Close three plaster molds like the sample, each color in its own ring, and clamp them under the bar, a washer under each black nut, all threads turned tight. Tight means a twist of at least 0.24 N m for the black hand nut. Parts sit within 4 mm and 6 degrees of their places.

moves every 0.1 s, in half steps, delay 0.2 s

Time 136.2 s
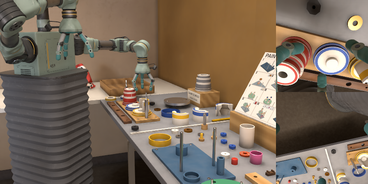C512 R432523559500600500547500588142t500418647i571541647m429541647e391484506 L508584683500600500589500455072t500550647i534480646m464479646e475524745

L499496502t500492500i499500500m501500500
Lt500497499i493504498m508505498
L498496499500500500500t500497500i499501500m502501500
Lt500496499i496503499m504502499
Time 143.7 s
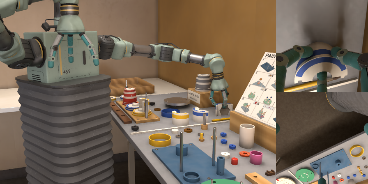C512 R446523496500600500569500573142t500418647i571541647m429541647e392484455 L615601642518598505575483563035t500526647i523487648m478488648e538531660

Lt500489496i485508493m515509493
Lt500492497i488506495m513507494
Lt500494497i490504496m510506495
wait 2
Lt500494498
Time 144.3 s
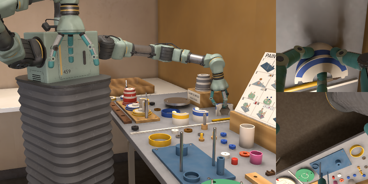C512 R446523496500600500569500573142t500418647i571541647m429541647e392484455 L615602642518598505575483563032t500524646i521489646m479488647e538531660

hold
hold
hold
L496494500
hold
L496492500
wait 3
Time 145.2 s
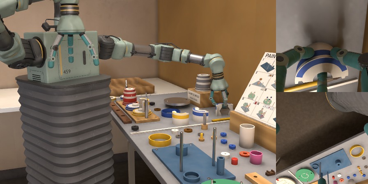C512 R446523496500600500569500573142t500418647i571541647m429541647e392484455 L615602642518598505575483563033t500525646i521489646m479488646e537531660

hold
L496486500
L494478499500502500500
L489464499500506500500
L482452500501512503500
L469438499503528506500t500493498i489503496m512506495
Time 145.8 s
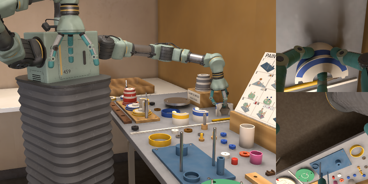C512 R446523496500600500569500573142t500418647i571541647m429541647e392484455 L615601642518598505575483563033t500525646i521489646m479488646e537530661

L452432497505546512500t500492497i488504495m513507494
L431430493506568514500t500491497i487505495m514508494
L413434492506586519500t500491496i486506494m515509493
L404442492505596521500
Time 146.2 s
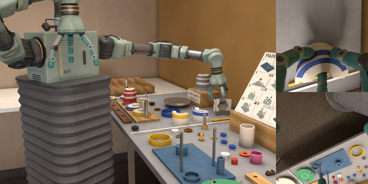C512 R446523496500600500569500573142t500418647i571541647m429541647e392484455 L611593641516599505582484555032t500524646i521488646m479488646e536527664

L404450492502596522500
L413460492501586519500m515508493
L427468493499572515500
L444474495498556512500
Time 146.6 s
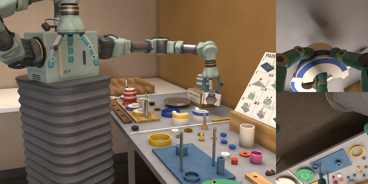C512 R446523496500600500569500573142t500418647i571541647m429541647e392484455 L599585640509600502599491513032t500524646i520488646m479488646e531522672

L459480496497540510500
L474486498499524506500
hold
hold
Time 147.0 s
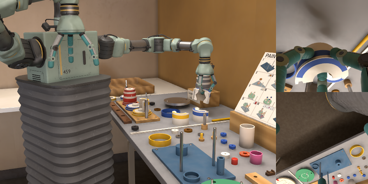C512 R446523496500600500569500573142t500418647i571541647m429541647e392484455 L589581639502600500598498480032t500524645i520488646m479488646e528520676

hold
hold
hold
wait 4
B500498503
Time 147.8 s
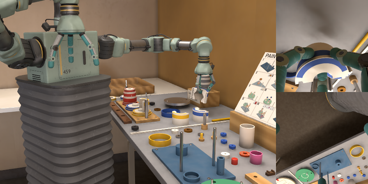C512 R446523496500600500569500573142t500418647i571541647m429541647e392484455 L588581639500600500597500475032t500524645i520488646m479488646e527520677

B501494513
L496496500 B503487528
B506480544
B507474557
B509469567
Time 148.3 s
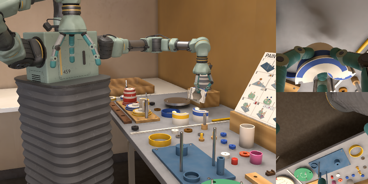C512 R448523495500600500566500575142t500418647i571541647m429541647e395484452 L585581644500600500598500478032t500524645i520488646m479488646e523520679

B510466574
B511464579
B510464580
B510465577
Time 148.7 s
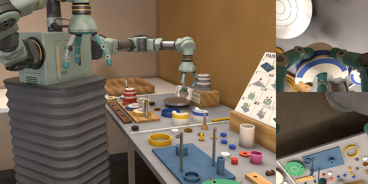C512 R458523491500600500552500585142t500418647i571541647m429541647e413484440 L566581661500600500600500495032t500524645i520488646m479488646e500520686

B509468570
B508473560
Lt499492497i487505495m516508493 B506478548
B504484535
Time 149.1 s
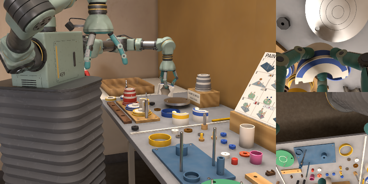C512 R470523490500600500533500594142t500418647i571541647m429541647e438484431 L541581679500600500599500516032t500524645i520488646m479488646e471520689

B502491519
hold
hold
hold
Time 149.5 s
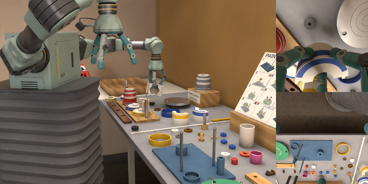C512 R477523490500600500523500597142t500418647i571541647m429541647e451484428 L527581686500600500596500527032t500524645i520488646m479488646e456520688

hold
hold
L496494495500502500500
L490496493498508499500
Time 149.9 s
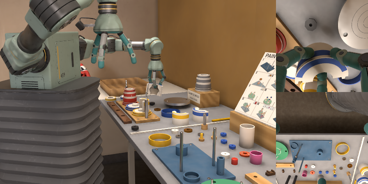C512 R477523491500600500522500597142t500418647i571541647m429541647e451484428 L527581686500600500596500527032t500524645i520488646m479488646e456520688

L483496489496518498500
L472498480495534497500
L461498470492552494500
L446500457489572492500
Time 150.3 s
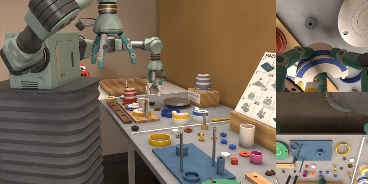C512 R477523490500600500523500597142t500418647i571541647m429541647e451484428 L526581685500600500597500524032t500524645i520488646m479488646e455520688

L435500447488590489500
L426500443487598486500
L425500442488600484500
L431500447488590484500
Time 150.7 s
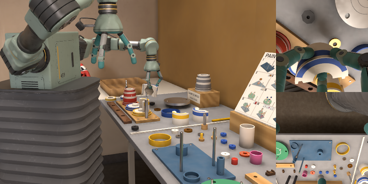C512 R477523490500600500523500597142t500418647i571541647m429541647e451484428 L520581680503600495600497493032t500524645i520488646m479488646e448517690

L443500454490578485500
L455500465493560487500
L468498474494542490500
L480496482497526494500
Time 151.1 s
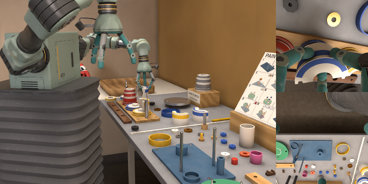C512 R477523490500600500523500597142t500418647i571541647m429541647e451484428 L510582672506599487584488448032t500524645i520488646m479488646e438514692

hold
L494496494
hold
hold
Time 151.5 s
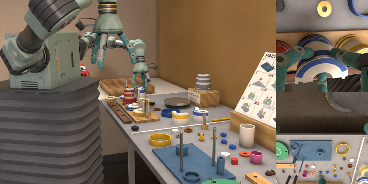C512 R477523490500600500523500597142t500418647i571541647m429541647e451484428 L507582669508598483573483433032t500524645i520488646m479488646e434512693

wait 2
L492508498502502501500e502510501
L489520499503502504500
L488536498
L492542498503502504500
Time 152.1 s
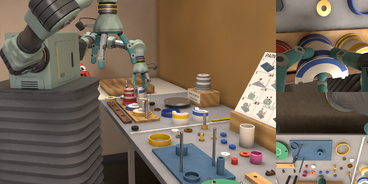C512 R477523490500600500523500597142t500418647i571541647m429541647e451484428 L506583669507598483572483433032t500524645i520488646m479488646e434512693

L495542497502502501500
L496538498
L496528498
L496520498
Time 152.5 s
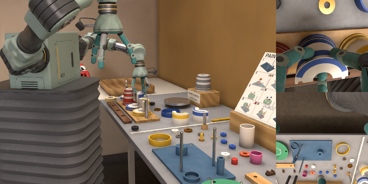C512 R477523490500600500523500597142t500418647i571541647m429541647e451484428 L505589669506599484571485432032t500524645i520488646m479488646e435514693

L495510497
hold
L492498498
L492496498
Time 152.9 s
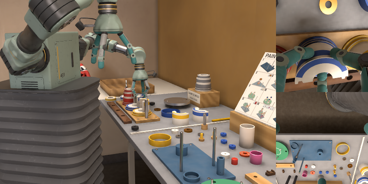C512 R477523490500600500523500597142t500418647i571541647m429541647e451484428 L505593669506599484571485431032t500524645i520488646m479488646e436514693

L492498498t499493498i487504495m516509492
hold
hold
hold
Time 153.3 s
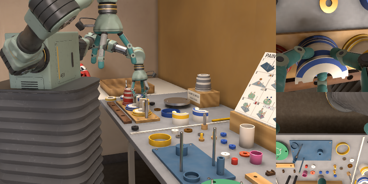C512 R477523490500600500523500597142t500418647i571541647m429541647e451484428 L504593669506599484571485431032t500524646i520488646m479488646e435514693

Lt499494498i490503496m512506494
Lt500498499i497501499m504502498
L496496498t500501500i501500500m499500500
Lt500502500i502499500m498499500
L496494498
Lt500501500
L499490497
L498486499
L499474497504500502500
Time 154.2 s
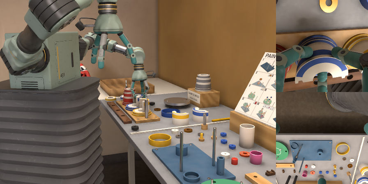C512 R477523490500600500523500597142t500418647i571541647m429541647e451484428 L504593669506599484571485431037t500527646i523487647m477487646e435514693

L499462497508500502500
L497452496517500507500
L498450495525498509500t500499500
L498456495525498509500i501499500
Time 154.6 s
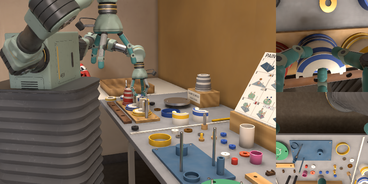C512 R477523490500600500523500597142t500418647i571541647m429541647e451484428 L504590668505599486571487431037t500527646i523487647m477487646e435513693

L499466497521498507500t500500501
L498478499t500501500m499499500
L498486499t500501500
L498492499t500501500
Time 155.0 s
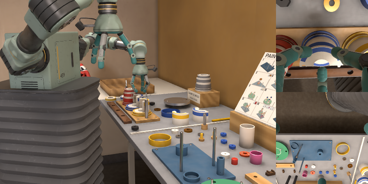C512 R477523490500600500523500597142t500418647i571541647m429541647e451484428 L504584668501600498572498431038t500526647i524486647m477487646e437513692

hold
hold
L508496481502502501500i499501500m501500500
L521494461502504501500
L540492429500508500500
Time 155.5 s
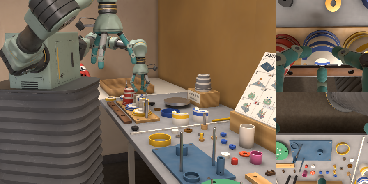C512 R477523490500600500523500597142t500418647i571541647m429541647e451484428 L504583669500600500572500431039t500527646i524486647m476486646e438513692

L556492403500512500500
L571490379500514500500
L580488362500516500500i501500500
L588486352500518500500e650550439
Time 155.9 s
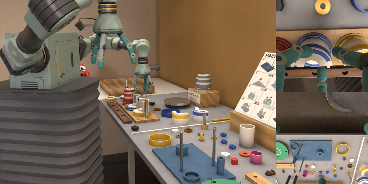C512 R477523490500600500523500597142t500418647i571541647m429541647e451484428 L509583661500600500570500429038t500527647i523487647m476486646e446516691

L589486346500518500500
L590486344501518498500
L590488344501518498500
L589492346501518498500
